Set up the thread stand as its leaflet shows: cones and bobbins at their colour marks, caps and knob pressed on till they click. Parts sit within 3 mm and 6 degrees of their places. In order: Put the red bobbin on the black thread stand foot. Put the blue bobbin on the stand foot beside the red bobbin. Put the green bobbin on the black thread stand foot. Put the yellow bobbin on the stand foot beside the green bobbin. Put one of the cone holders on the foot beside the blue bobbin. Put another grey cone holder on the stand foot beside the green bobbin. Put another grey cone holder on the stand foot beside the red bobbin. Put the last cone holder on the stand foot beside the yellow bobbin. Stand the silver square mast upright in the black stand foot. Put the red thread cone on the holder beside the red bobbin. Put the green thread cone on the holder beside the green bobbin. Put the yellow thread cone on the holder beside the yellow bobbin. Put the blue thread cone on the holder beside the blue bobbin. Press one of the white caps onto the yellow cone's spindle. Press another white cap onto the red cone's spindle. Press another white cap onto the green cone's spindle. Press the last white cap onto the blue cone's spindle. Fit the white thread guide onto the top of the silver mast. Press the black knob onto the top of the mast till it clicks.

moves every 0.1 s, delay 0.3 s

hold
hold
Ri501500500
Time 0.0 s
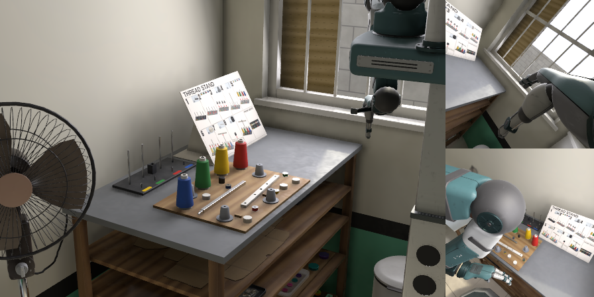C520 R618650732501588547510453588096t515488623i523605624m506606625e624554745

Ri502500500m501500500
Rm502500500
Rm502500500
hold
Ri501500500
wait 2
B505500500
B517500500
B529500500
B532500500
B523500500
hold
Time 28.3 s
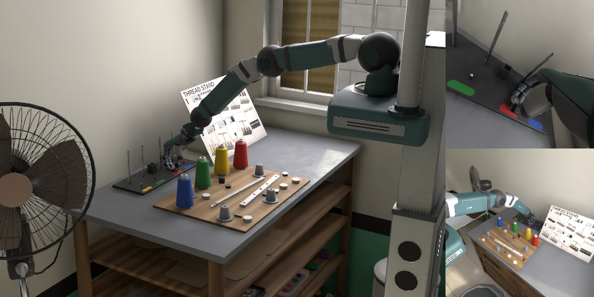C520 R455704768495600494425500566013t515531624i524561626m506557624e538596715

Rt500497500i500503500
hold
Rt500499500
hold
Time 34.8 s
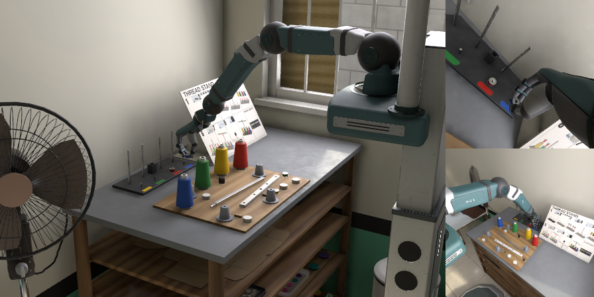C520 R467695779504599510415498553013t515530624i524559626m507559625e541582721

R499500500t501507499i499496499m499498499
Rt501509498i499495499m499497499
Rt501509498m500496499
Rt501508498
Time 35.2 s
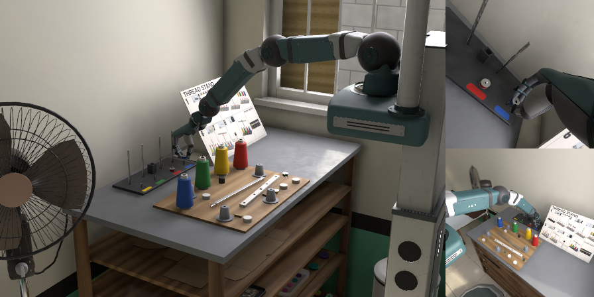C520 R464697782503599510416497554014t515529624i524559625m507559625e541589721

Rt501506499m500497499
Rt500505499i500497499m500498499
R500501500499501501500t500503499m500499499
R501502500498503502500i500498499
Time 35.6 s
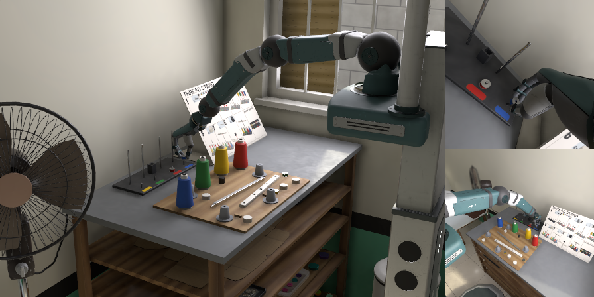C520 R464697782503599510416497554013t515530624i524559626m507558625e541589721

R501504500497504502500
R500506500497505502500
R500508500498504502500t501505499i499497499
R501509500t501507499m500498499
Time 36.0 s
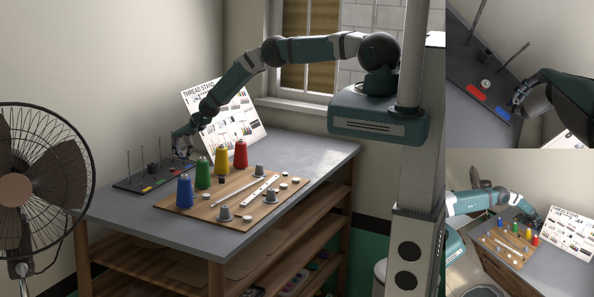C520 R464698782502600509417497555014t514529624i524558625m507559625e541590721

R501509500t501508498i499496499m500497499
R500510499t501507499
R500508499t501506499
hold
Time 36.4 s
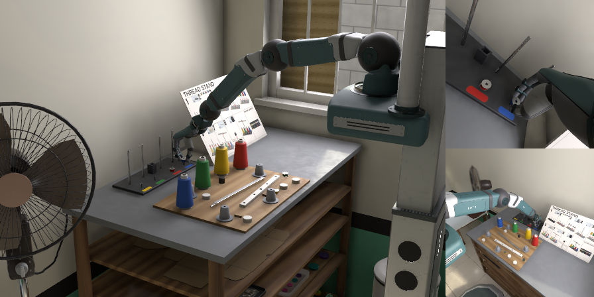C520 R464701782500600506420496560013t514530624i524558625m507559625e542593721

Rt502505499
Rt501503499i499496499m499497499
Rt501502499i499497499m499498499
Rt501501500i500498500m500499500
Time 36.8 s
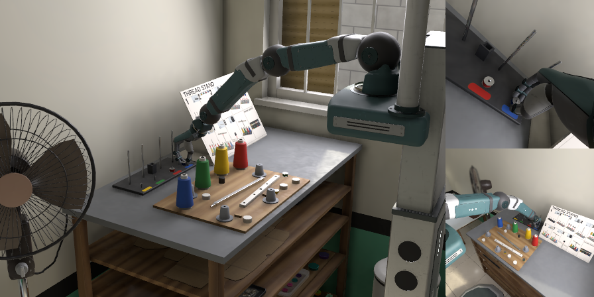C520 R464703782500600506420496560013t514531624i524559626m507559625e542597720

Rt500501500i501500500m501500500
Rt500498500i500502500m501502500
Rt500496500i500504500m500504500
Rt500494500i500508499m500507499
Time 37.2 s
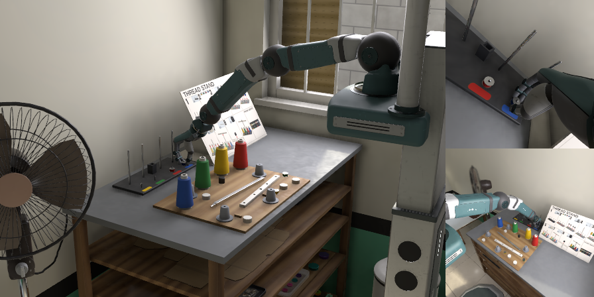C520 R464704782500600506420496560014t514530624i524559626m506560625e542597720

Rt501494500i500507499
Rt501495500i499504500m500503500
Rt501496500
Rt501500500m500501500
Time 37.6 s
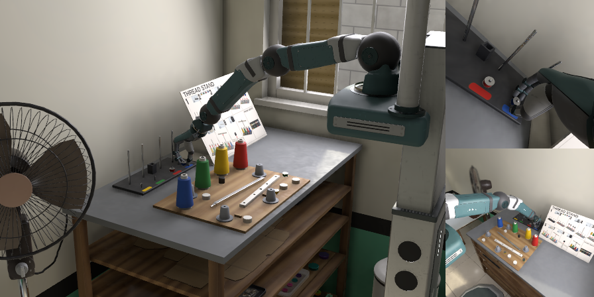C520 R464704782500600506420496560021t514528624i524563626m507564625e542597720

Rt501507499i500498499m499498499
Rt501514498i500495499m499495499
Rt501517496i499493498m500493498
Rt501514496i499494498m500494498
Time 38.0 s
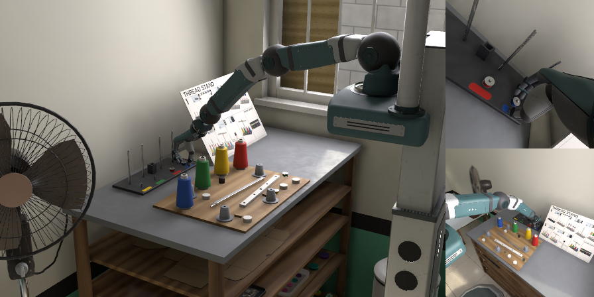C520 R464704782500600506420496560029t515524624i523568626m507567625e542597720

R499499501500500500500t499492502i501504501m500504502
R499499501t499490503i501506502m500505502
Rt499490502m500506502
R500497500t500496500i500502500m500502500
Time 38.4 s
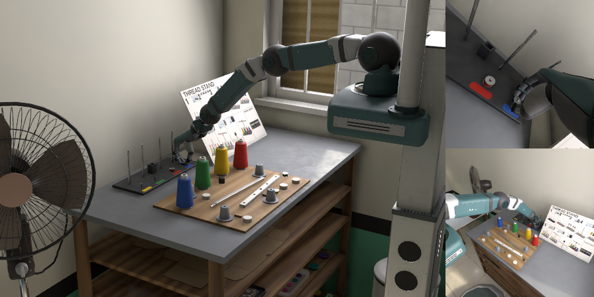C520 R464704782500600506420496560013t516534623i523562624m506563624e542597720

R501488500t500498500
R503476499t500501500i500499500m500499500
R508461498t500502500m500499500
R515453496500501500500
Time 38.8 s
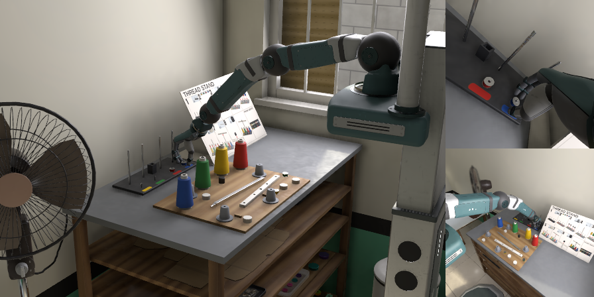C520 R464703782500600506420497560028t515524625i524568626m506568626e542596720

R526454493499503500500
R536461491499504500500
R545471489499504500500
R550480487499505499500
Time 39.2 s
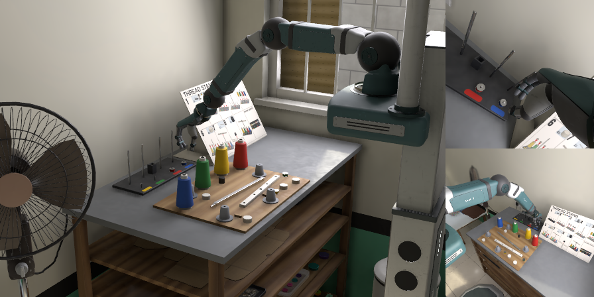C520 R469686781499600507421495561026t515526625i524567626m506567625e542576722

R553488487498506499500
R554494487498506500500
R555497487499506500500
R556497487499507500500
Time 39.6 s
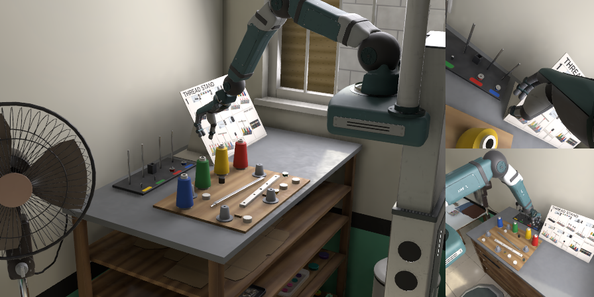C520 R488674775499600506425495566026t515526625i524567626m506567625e548553722

R556497487499508500500
R555498486499508500500
R555499486499508500500
R555501487499509500500
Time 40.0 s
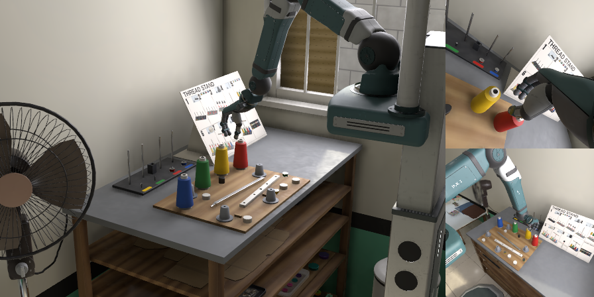C520 R511673769498600505432495573026t515526625i524567626m506567625e556541723

R555506488499509500500
R553513488499509500500
R548524489499509500500
R540535491499508500500
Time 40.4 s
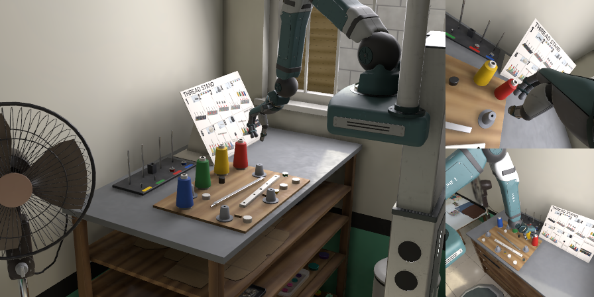C520 R534672763498600504442496581026t515526625i524567626m506567625e564535725

R529544494499506500500
R519546497500504500500
R510537499
R504525499
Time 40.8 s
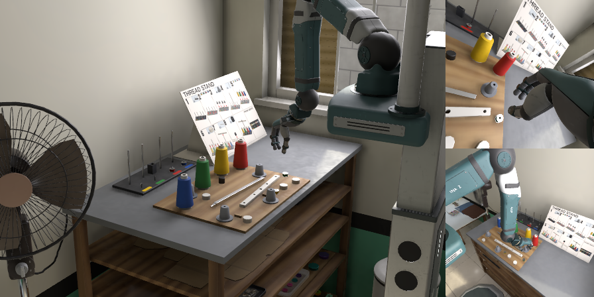C520 R552684758498600503453496588026t515526625i524567626m506567625e569542733

R501512500
hold
R501500500
hold
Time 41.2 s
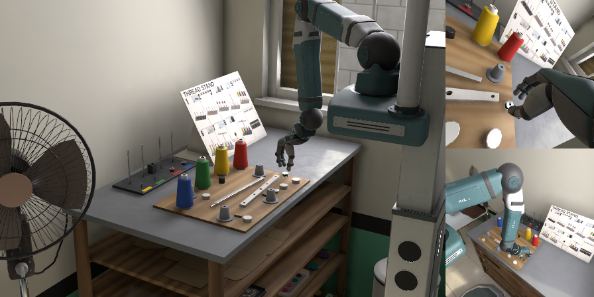C520 R556698757498600503455496589026t515526625i524567626m506567625e569558740

hold
R500506500499500500500
R501512500
R501515501500500500500
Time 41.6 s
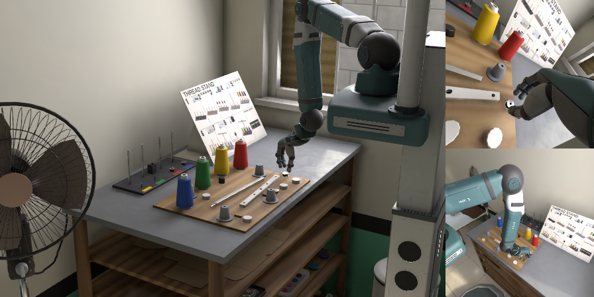C520 R556699757498600503455496589026t515526625i524567626m506567625e569559740

R501513500
R501508500
hold
hold
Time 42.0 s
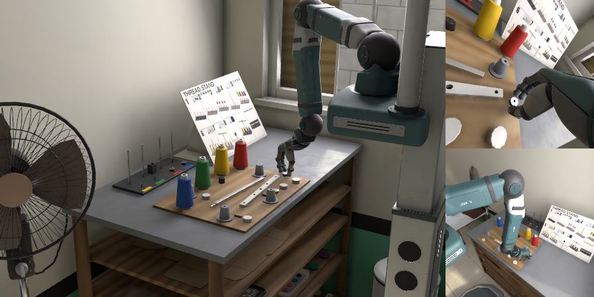C520 R556704757499600503455497589026t515526625i524567626m506567625e569563741

Rt500505500i500494500m500495500
hold
Rm500495500
Rt500504499i500497499m500498499
Rt501513497i499494498m500495498
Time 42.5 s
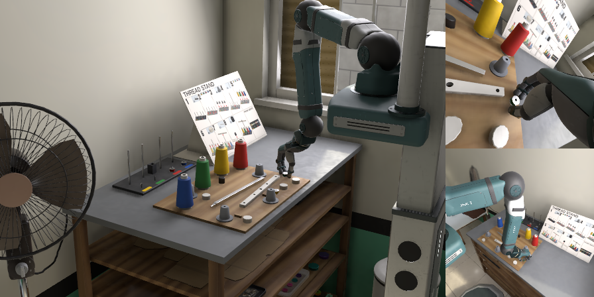C520 R556704757499600503455497589023t515527625i524565626m506566626e569565741

Rt502521493i498491496m500492496
Rt502522493i498490497m500492497
Rt502519494
Rt501517494
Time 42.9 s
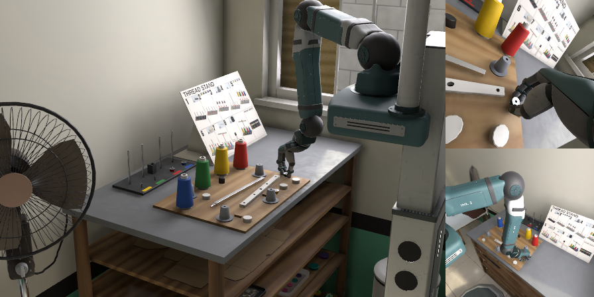C520 R556704757499600503455497589013t515531624i524559625m506560624e569565741

Rt501516495
Rt501513496i499493498m499495498
R500496501t501510497i499494498m499497498
R499487501t501509497i499495498m500497499
R497474500t500507498m500498499
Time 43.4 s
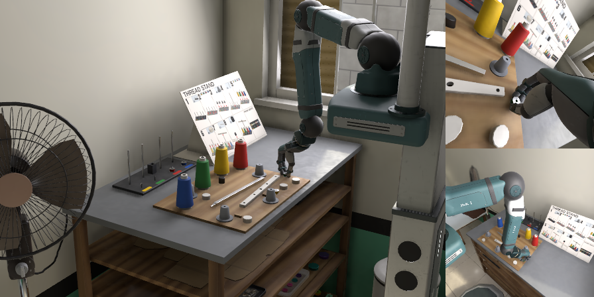C520 R556704757499600503455497589012t515532624i523559625m507559624e569565741

R492460499500498500500
R483455498500496500500t501509498i499494498m500497499
R473457497500493500500t501511497m500496498
R463465496500491500500i499494498
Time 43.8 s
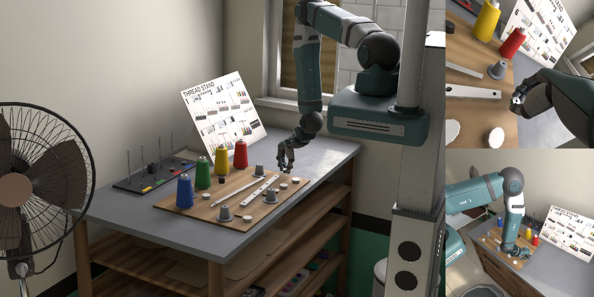C520 R556699758498600503455497589013t515532624i524559625m506560624e569559740

R455474495500490500500i499493498m500495498
R450483495499489500500m500496499
R447490494499489500500
R446495493500489500500
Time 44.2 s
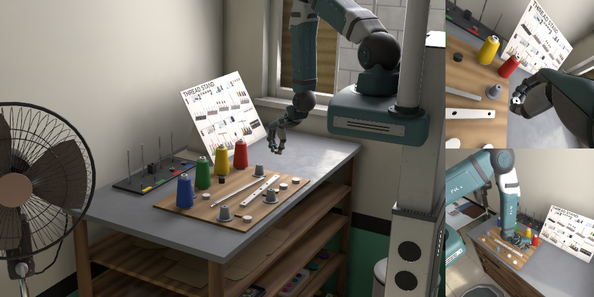C520 R545681756498600503447496585012t515532624i524559625m506559624e566541731

R445498493500489500500t502509497i499494498
R445499493500490500500t502509498
R446498493500491501500t501508498i499495498m500497499
R446498493500492501500
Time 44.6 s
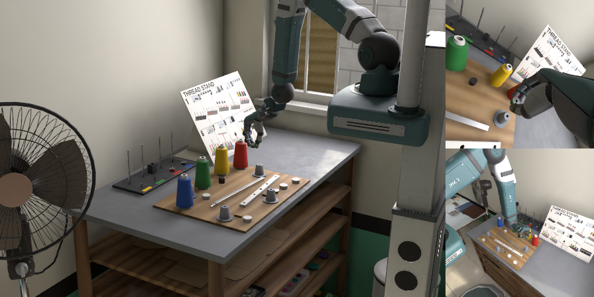C520 R524676754498600502434497575012t515532624i524559625m506560625e557538722

R446499493500492501500t501508498
R446499493500492500500
R446499493500493500500
R447498493500494501500
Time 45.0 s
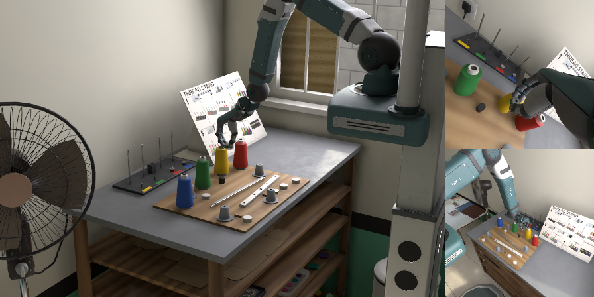C520 R501676752498600502424497565013t515531624i524559625m506559625e549541716

R447499493500494501500
R447501493500494500500
R447505493500494500500
R449512494500495501500
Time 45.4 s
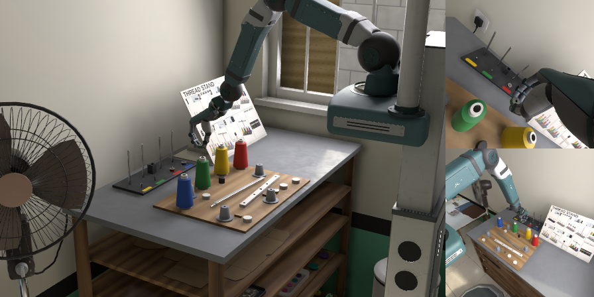C520 R478675750498600501417498556013t515531624i524559625m506559625e541547711

R453520494500495501500
R461530495501496501500
R471540496
R483540498500499501500
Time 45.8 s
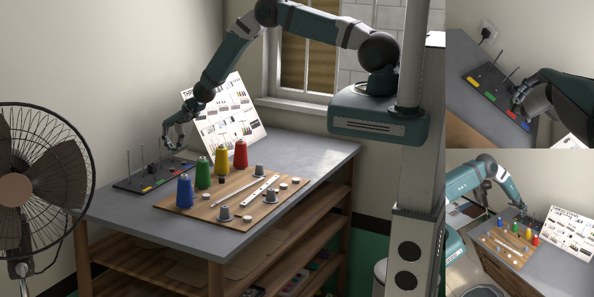C520 R456678747499600501413498549013t515531624i524559625m506559625e534560707

R493531499
R498519500
R500509500
hold
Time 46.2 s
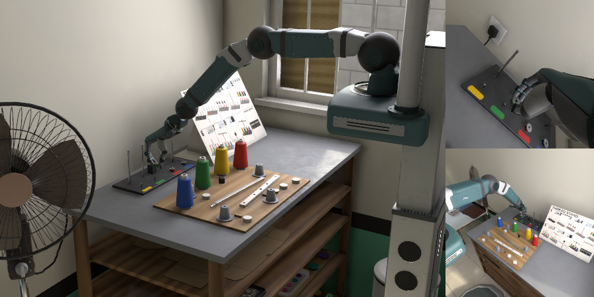C520 R443692746499600501411499545013t515531624i524559625m506559625e530583705

hold
hold
hold
R500504499
